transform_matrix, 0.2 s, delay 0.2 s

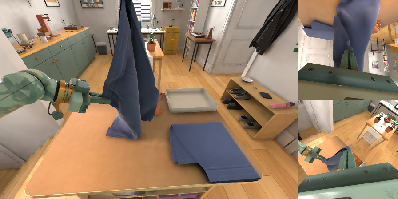R 577 22 554, 65 46 -60, 75 -53 41, 2. L 529 139 248, 40 -73 -56, 91 36 18, 3. Base. Head -3 38. Camera 177 -3 525, 78 -3 -62, -4 -100 0
right matrix: 0.134 0.746 0.653 0.577 0.715 -0.528 0.457 0.022 0.686 0.405 -0.604 0.554; gripper: 0.002
left matrix: -0.070 0.913 0.401 0.529 0.584 0.364 -0.726 0.139 -0.809 0.183 -0.559 0.248; gripper: 0.003
base: 0.000 0.000 0.000
head: -0.044 0.672

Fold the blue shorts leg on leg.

right matrix: 0.091 0.750 0.655 0.568 0.779 -0.463 0.422 0.016 0.620 0.473 -0.627 0.547; gripper: 0.003
left matrix: 0.088 0.886 0.455 0.529 0.731 0.252 -0.634 0.194 -0.676 0.389 -0.626 0.279; gripper: 0.001
